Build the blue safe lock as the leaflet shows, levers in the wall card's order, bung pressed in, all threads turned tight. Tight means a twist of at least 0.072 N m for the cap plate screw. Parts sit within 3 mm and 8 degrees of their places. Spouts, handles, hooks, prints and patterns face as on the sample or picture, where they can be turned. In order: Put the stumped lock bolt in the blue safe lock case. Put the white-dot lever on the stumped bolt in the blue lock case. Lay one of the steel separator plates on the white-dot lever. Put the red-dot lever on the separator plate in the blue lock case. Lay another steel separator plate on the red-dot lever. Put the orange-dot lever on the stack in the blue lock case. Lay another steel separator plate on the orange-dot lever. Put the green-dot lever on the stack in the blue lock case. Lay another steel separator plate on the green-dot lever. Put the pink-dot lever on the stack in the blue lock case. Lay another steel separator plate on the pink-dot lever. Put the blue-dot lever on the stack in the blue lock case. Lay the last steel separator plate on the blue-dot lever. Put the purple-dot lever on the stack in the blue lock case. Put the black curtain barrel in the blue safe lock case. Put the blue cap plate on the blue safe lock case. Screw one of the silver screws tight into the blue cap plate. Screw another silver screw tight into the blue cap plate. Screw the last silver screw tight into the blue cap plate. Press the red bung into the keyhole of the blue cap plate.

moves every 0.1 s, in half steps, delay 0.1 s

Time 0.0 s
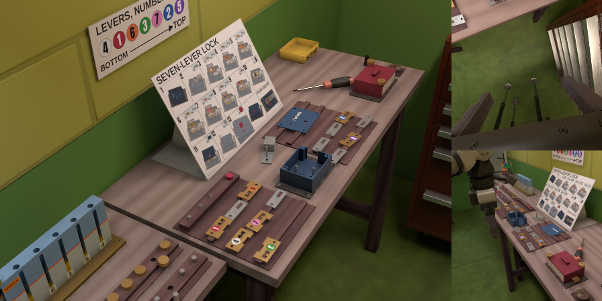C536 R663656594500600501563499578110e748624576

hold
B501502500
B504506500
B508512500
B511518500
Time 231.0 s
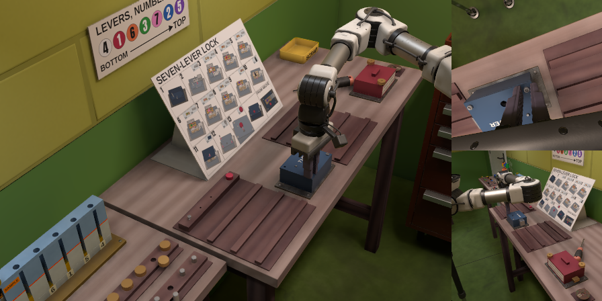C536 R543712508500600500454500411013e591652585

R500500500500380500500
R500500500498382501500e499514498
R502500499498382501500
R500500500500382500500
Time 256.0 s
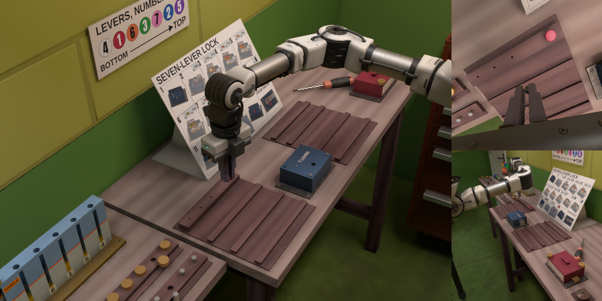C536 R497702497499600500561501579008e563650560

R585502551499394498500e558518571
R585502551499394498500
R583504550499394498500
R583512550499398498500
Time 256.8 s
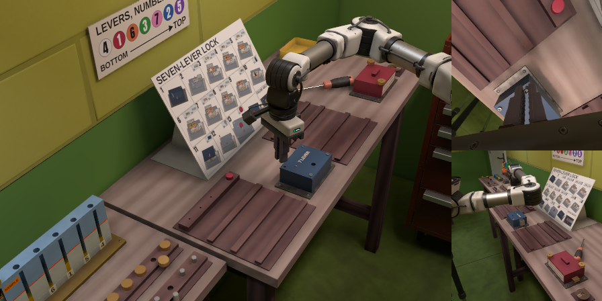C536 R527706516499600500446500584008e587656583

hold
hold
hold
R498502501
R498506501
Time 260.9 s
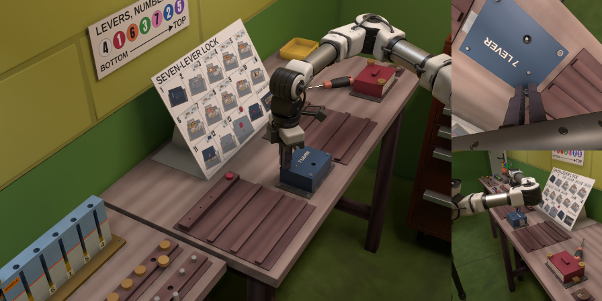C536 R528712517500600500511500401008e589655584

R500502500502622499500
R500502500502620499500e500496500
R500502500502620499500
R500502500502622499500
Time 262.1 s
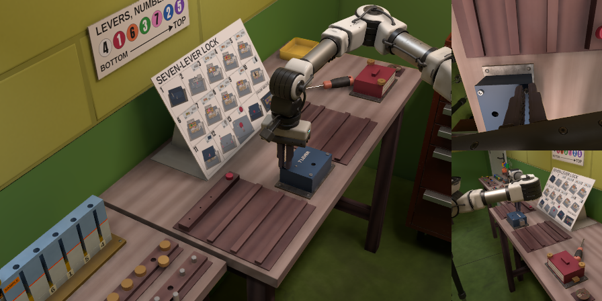C536 R528712517500600500408500540008e590649584

R500502500500500500510
R500502500500500500505
hold
hold
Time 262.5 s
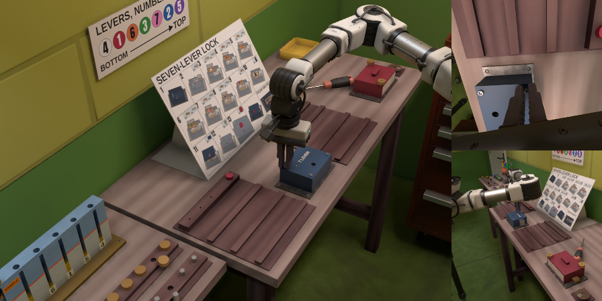C536 R528712517500600500408500540008e590649584

hold
hold
R500498500500490500500
R500498500498452501500
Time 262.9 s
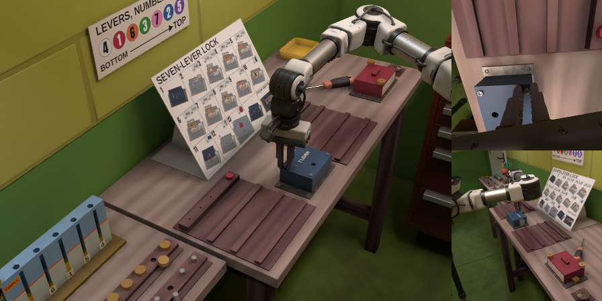C536 R528712517500600500408500539013e589649584

R500500500498410501500
R500500500498386501500e497520499
R500500500500380500500
R500500500500380500500
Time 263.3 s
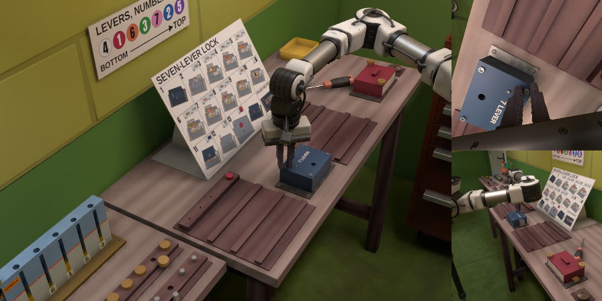C536 R528712517500600500403500476013e590651584

R500500500498382501500
R500500500498382501500
R501500502498382501500
R500498500498382501500
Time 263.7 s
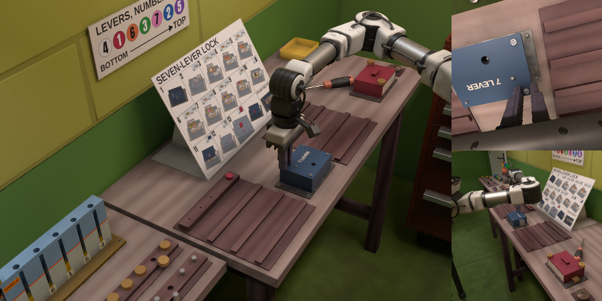C536 R528712517500600500464500407013e589654584

R500500500498382501500
R500500500499380503500
R500500500499380503500e501514502
R498498501500382500500
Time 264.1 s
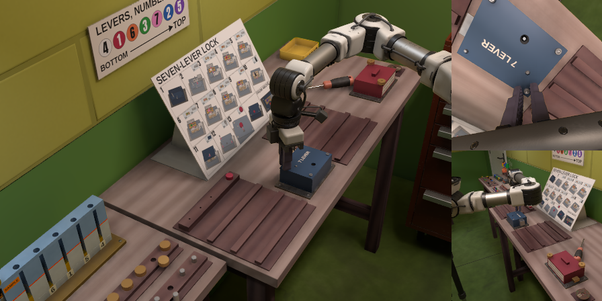C536 R528712517500600500548500412013e590656585

R500500500500382500500
R500500500498382501500
R500500500498380501500
R500500500500380500500
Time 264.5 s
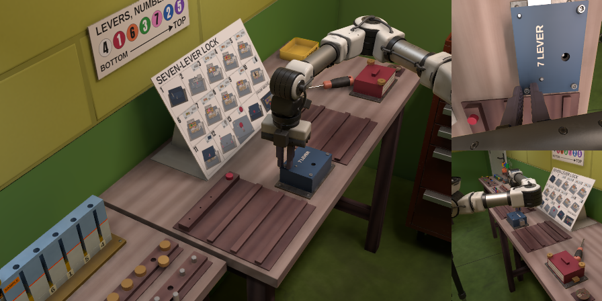C536 R528712517500600500598500478013e589657585

R500500500500382500500
R500500500498382501500
R500500500498382501500e500510500
R500500500498382501500
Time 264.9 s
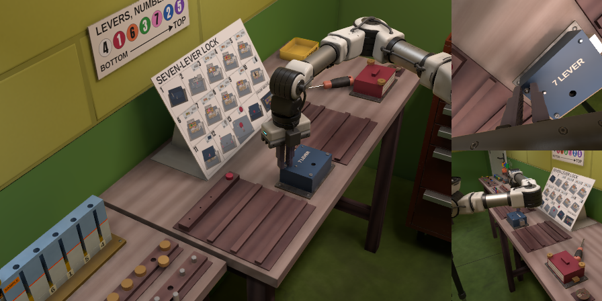C536 R528712517500600500580500560013e589658585

R500500500498380501500
R500498500500380500500
R500498500500390500500
R500500500500430500500
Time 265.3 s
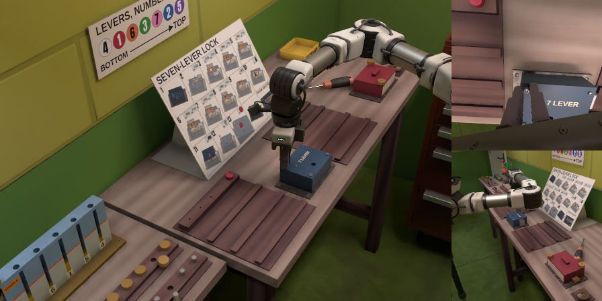C536 R528711517500600500509500600013e589659584

R500500500500472500500
R500500500
hold
R500500500500500500487
hold
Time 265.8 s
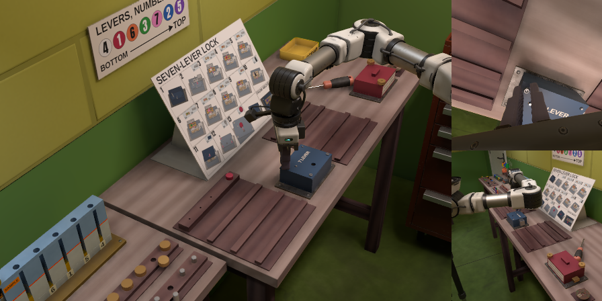C536 R528711517500600500497500600013e589659584

hold
hold
R500500500500508500500
R500500500500548500500e500506500
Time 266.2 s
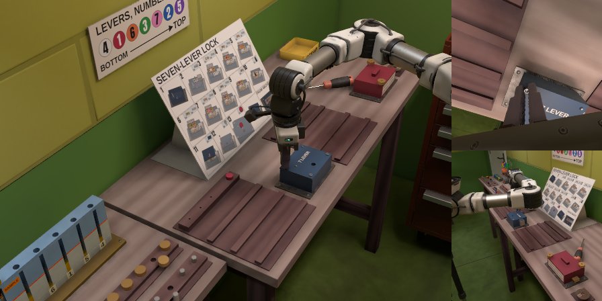C536 R528711517500600500497500600007e589659584

R500500500500592500500
R500500500500614500500
R500500500502618499500
R500500500502620499500e501500502
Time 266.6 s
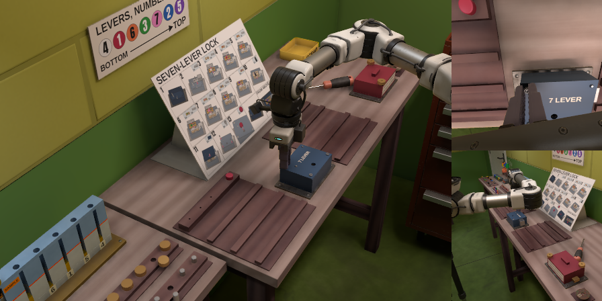C536 R528711517500600500549501587007e589659585

R500500500502620499500
R500500500502618499500
R500500500502618499500
R500500500502620499500
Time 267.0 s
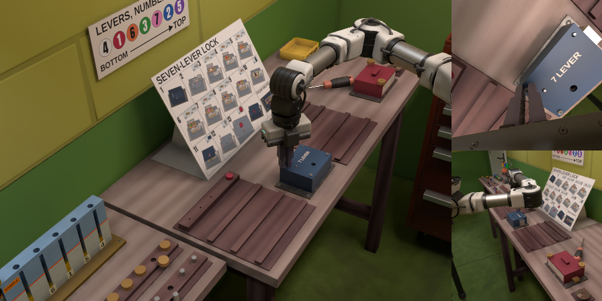C536 R528711517500600500600500510007e589657584

R500502500500620500500
R500502500500618500500e499500498
R500500500502618499500
R498502501502618499500
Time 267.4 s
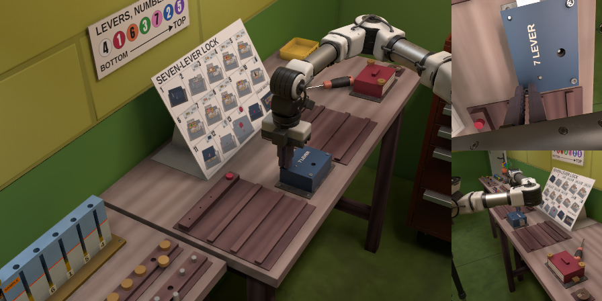C536 R528711517500600500572500431007e589656584

R498502501502620499500
R498502501502620499500
R498502501502620499500e499492498
R498502501502618499500
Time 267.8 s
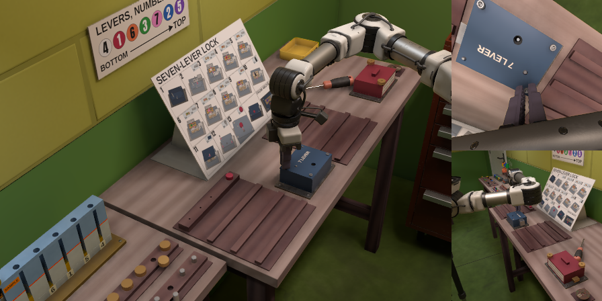C536 R528711517500600500494500400007e589654584

R498502501502618499500
R498502501502620499500e500496500
R498502501503620501500
R498502501503618501500
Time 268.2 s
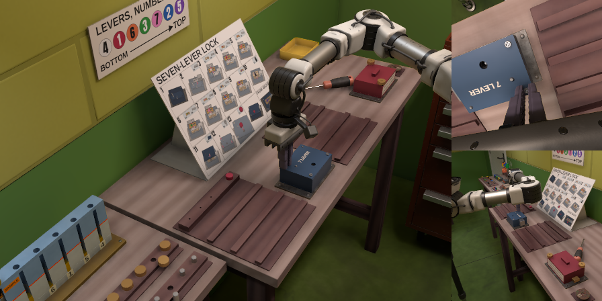C536 R528711517501600499421500439007e590652584

R498502501502618499500
R500502500502620499500
R500502500502612499500e499494498
R500502500502572499500
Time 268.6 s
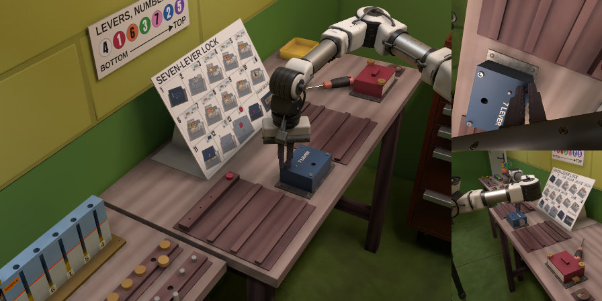C536 R528711517500600500400500510007e590650584

hold
hold
hold
R500502500500500500510
R500502500500500500506
